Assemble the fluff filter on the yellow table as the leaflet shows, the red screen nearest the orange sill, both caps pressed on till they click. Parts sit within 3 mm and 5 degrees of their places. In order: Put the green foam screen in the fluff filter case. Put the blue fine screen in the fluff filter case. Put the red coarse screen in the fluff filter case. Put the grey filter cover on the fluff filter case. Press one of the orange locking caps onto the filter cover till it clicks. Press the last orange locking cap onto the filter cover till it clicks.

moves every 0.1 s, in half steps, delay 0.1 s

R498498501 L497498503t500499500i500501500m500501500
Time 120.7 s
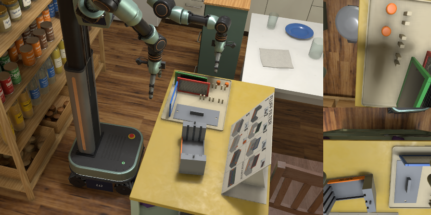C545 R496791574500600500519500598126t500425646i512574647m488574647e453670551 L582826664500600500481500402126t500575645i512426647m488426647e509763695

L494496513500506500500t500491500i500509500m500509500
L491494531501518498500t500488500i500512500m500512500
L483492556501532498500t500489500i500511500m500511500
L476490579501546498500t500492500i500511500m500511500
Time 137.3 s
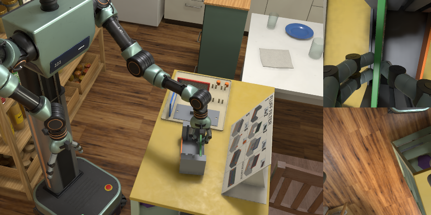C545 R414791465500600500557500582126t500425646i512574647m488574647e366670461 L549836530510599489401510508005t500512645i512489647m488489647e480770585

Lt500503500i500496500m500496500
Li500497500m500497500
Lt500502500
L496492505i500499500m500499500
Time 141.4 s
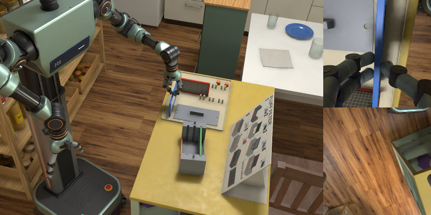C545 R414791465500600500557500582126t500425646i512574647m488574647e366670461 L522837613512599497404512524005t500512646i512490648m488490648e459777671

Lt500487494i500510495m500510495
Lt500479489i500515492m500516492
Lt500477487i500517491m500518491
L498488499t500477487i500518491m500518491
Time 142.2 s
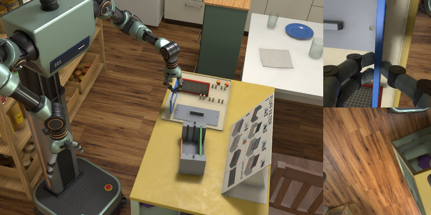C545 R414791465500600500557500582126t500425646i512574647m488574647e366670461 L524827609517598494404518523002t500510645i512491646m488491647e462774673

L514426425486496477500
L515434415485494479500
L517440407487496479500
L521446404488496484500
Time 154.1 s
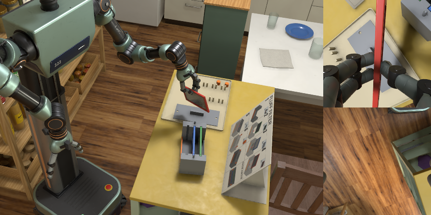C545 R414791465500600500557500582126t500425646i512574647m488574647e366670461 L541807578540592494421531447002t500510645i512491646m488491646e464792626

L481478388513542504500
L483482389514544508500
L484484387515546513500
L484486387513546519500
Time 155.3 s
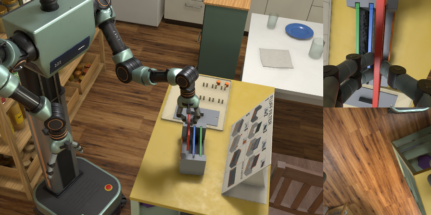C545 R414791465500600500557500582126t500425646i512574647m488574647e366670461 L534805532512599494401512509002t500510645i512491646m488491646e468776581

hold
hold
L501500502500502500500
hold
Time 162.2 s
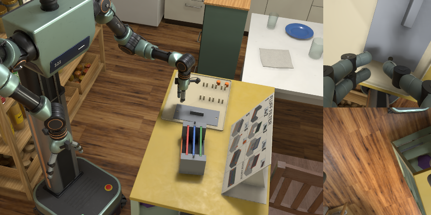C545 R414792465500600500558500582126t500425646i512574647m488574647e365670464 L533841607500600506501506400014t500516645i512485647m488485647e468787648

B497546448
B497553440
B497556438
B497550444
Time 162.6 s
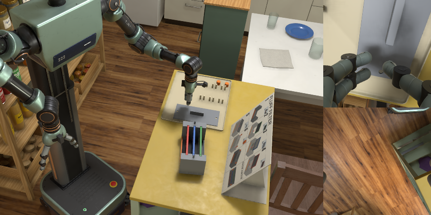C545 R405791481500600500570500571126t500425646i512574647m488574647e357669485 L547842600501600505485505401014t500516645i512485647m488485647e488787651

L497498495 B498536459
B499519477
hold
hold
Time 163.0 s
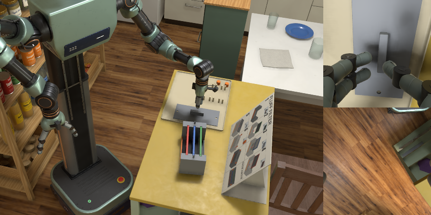C545 R403791489500600500576500565126t500425646i512574647m488574647e354670496 L554842596500600505477505403014t500516645i512485647m488485647e498787651

hold
hold
hold
hold
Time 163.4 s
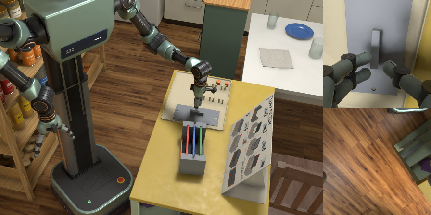C545 R401792487500600500576499565126t500425646i512574647m488574647e354670496 L551841595501600506477506403014t500516645i512485647m488485647e498787651

hold
hold
hold
hold
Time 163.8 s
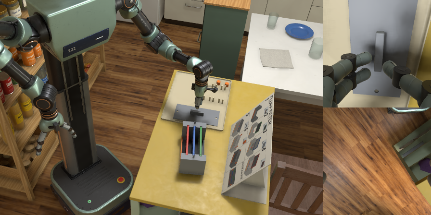C545 R402791487500600500576500565126t500425646i512574647m488574647e354670496 L552842596501600506477506403014t500516645i512485647m488485647e498787651

L499496502t500507501i500493500m500494500
Lm500493500
L503496503
hold
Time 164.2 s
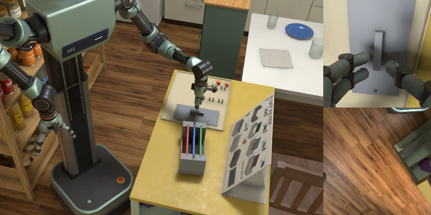C545 R402791487500600500576500565126t500425646i512574647m488574647e354670496 L552841595501600505477506403024t500521646i512480647m488480647e498787651

Lm500499500
hold
L498500501
L498514501501500498500
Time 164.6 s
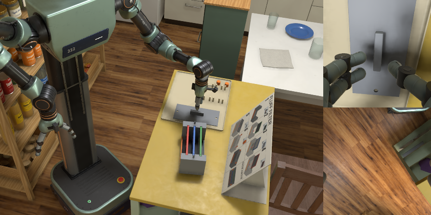C545 R402791487500600500576500565126t500425646i512574647m488574647e354670496 L553841595501600506477506403027t500523646i512478647m488478647e499787651

L497530503
L498548501
L499554502
L499550502
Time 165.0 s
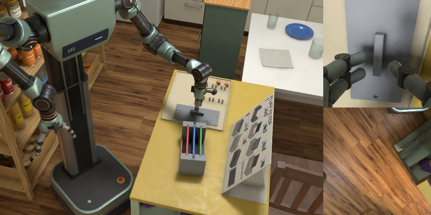C545 R402791487500600500576500565126t500425646i512574647m488574647e354670496 L552848595501600506477506403027t500523646i512478647m488478647e496789649

L499536502
L499518502
hold
hold
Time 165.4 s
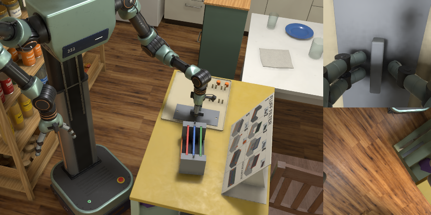C545 R402791487500600500576500565126t500425646i512574647m488574647e354670496 L553855596502600506477506403027t500523646i512478647m488478647e495789648

L498498501
Lt500495500i500505500m500504500
Lt500494500m500505500
Lt500494500i500505500m500505500
Lt500494500i500506500m500505500
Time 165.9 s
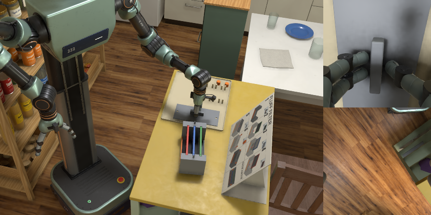C545 R402791487500600500576500565126t500425646i512574647m488574647e354670496 L553855596502600506477506403018t500517646i512483647m488482647e495790648

Lt500494500i500505500m500505500
Lt500494500i500506500m500505500
Lt500499500i500501500m500505500
Lt500494497i500505498m500504498
Lt500485493i500512495m500510496
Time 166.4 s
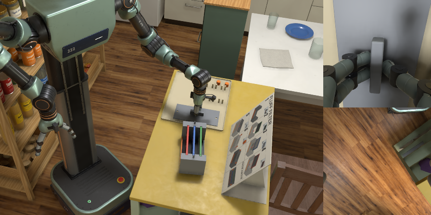C545 R402791487500600500576500565126t500425646i512574647m488574647e354670496 L553855596502600506477506403009t500513646i512486647m488486647e495789648

Lt500477488i500518492m500516493
L500494500t500476487i500519491m500517492
L498476499500502500500m500518492
L499450498501504498500
L496424486499510496500
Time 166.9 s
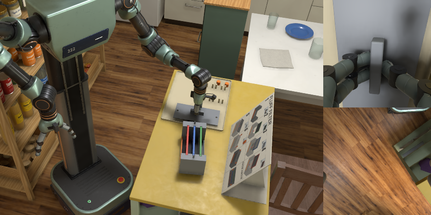C545 R402791487500600500576500565126t500425646i512574647m488574647e354670496 L552851595502600506476506403008t500512645i512487647m488487646e495789649

L493404473495518494500
L489402455494530492500
L487406440493540489500
L485420426493548488500
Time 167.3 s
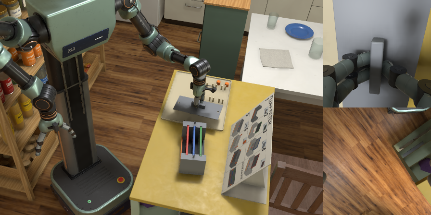C545 R402791488500600500576500565126t500425646i512574647m488574647e354670496 L551832586509600501458505409008t500512645i512487647m488487646e497789647

L484428420496552486500
L483442418499554489500
L484450416501554490500
L485458416504554493500
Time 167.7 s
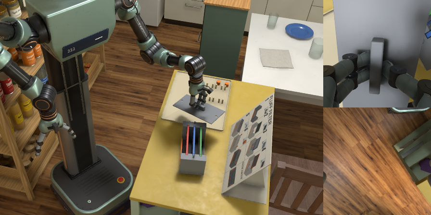C545 R402791487500600500576500565126t500425646i512574647m488574647e354670496 L548819569516599495428508431008t500512645i512487647m488487646e493791630

L483466418506554493500
L484470416507556496500
L485480418509554498500
L485486416511554503500
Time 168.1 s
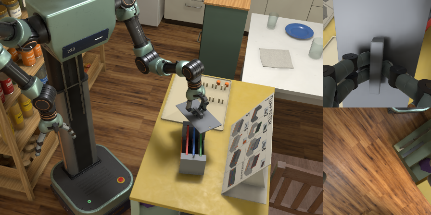C545 R402791487500600500576500565126t500425646i512574647m488574647e354670496 L545814552516598494408513464008t500512645i512487647m488487646e488789611

L485496416513554506500
L487508419512552508500
L488524428512548510500
L490536449508536509500
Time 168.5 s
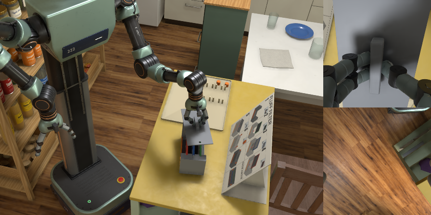C545 R402792487500600500576500565126t500425646i512574647m488574647e354670496 L542817533508600499400508505008t500512645i512487647m488487646e488781595

L493540473503522505500
L498526493499508502500
hold
hold
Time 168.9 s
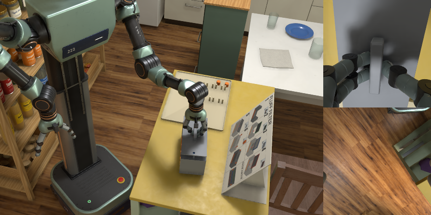C545 R402791487500600500576500565126t500425646i512574647m488574647e354670496 L542822531506600500401506511008t500512645i512487647m488487646e489779592

hold
hold
hold
L501498502
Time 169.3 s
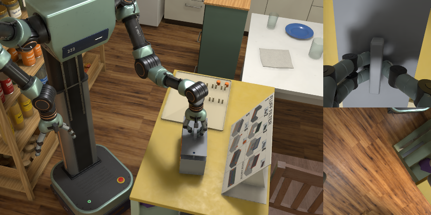C545 R402791487500600500576500565126t500425646i512574647m488574647e354670496 L542822531507600499401507511008t500512645i512487647m488487646e489779592

hold
L501498504
hold
hold
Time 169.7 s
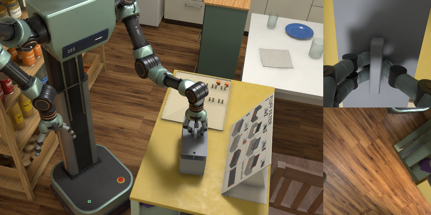C545 R402791487500600500576500565126t500425646i512574647m488574647e354670496 L542822531507600499401507510008t500512645i512487647m488487646e489779592

hold
L499506504
L498516506500498500500
L498522508
L499518504
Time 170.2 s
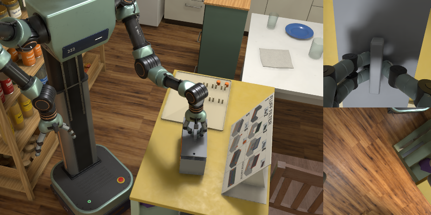C545 R402791487500600500576500565126t500425646i512574647m488574647e354670496 L542825531507600499401507510008t500512645i512487647m488487646e489779593

L499518504
L499516504
L499516504
L499512502
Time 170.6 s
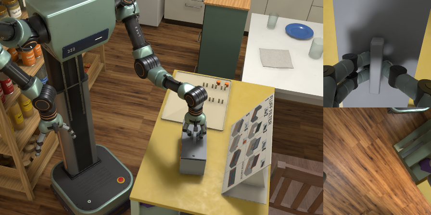C545 R402791487500600500576500565126t500425646i512574647m488574647e354670496 L542829531507600499401507510008t500512645i512487647m488487646e488780593

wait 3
L499500502t500483492i500514494m500514494
Lt500494497i500505498m500505498
Lt500501500i500499500m500499500
Lt500502500i500498500m500498500
Lt500503500i500497500m500497500
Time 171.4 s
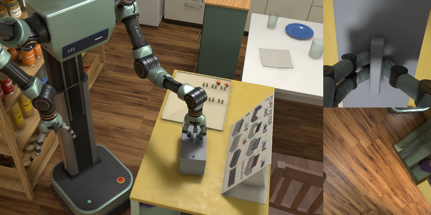C545 R402791487500600500576500565126t500425646i512574647m488574647e354670496 L542830531507600499401507510012t500514646i512485647m488485647e488780593

Lt500504500i500496500m500496500
Lt500510500i500492500m500492500
Lt500510500i500494500m500495500
Lt500509500
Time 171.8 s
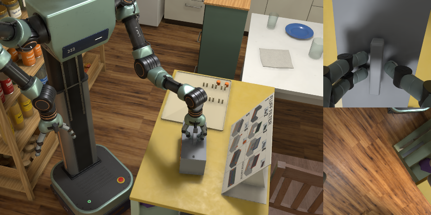C545 R402791487500600500576500565126t500425646i512574647m488574647e354670496 L542830531507600499401507510028t500523645i512478647m488478647e488780593

Lt500506500m500499500
L501494504
L503470511
L508448523t500499500
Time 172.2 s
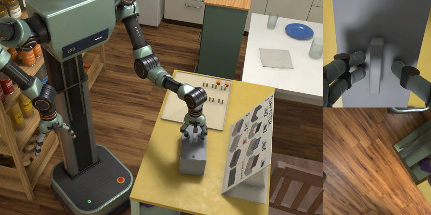C545 R402792487500600500576500565126t500425646i512574647m488574647e354670496 L542828532507600499401507510032t500527645i512477647m488478647e488780594

L520450558t500497500
L531470591500502500500
L539488612t500498500
L543496615501504502500
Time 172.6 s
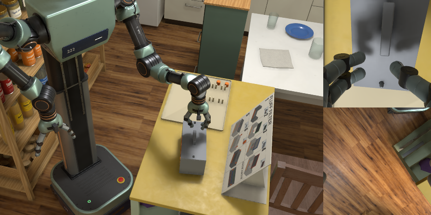C545 R402792487500600500576500565126t500425646i512574647m488574647e354670496 L547821547507600499401507510030t500524645i512477647m488478647e493785605

L539502612
L538504610
L539508612500502500500
L540510610
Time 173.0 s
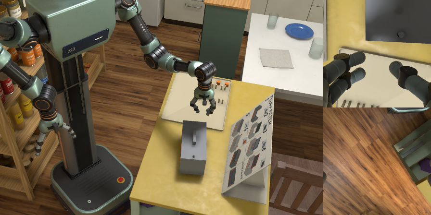C545 R402791487500600500576500565126t500425646i512574647m488574647e354670496 L557822572506600499401506513029t500524645i512477647m488478647e501786627

L539510612500502500500
L539512612499502502500
L539514612499504502500
L538514610
